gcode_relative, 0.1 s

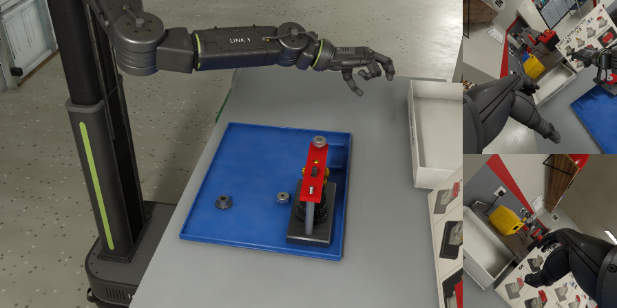R 700 -287 273, 57 3 -82, 81 17 56, 54, tips 13 6 104, 20 73 105, 6 72 105, -8 34 55, -18 33 50. L 500 -102 486, 0 0 -100, -100 0 0, 81, tips 13 10 103, 18 -89 104, 3 -90 105, -11 -90 102, -24 -88 86. Base. Camera 644 -1302 797, -20 79 -58, 98 22 -4

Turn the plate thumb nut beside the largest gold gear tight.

T1 G91 G1 X-14.3 Y-7.4 Z-12.3 A0.5 B5.7 C-1.9 S53.8
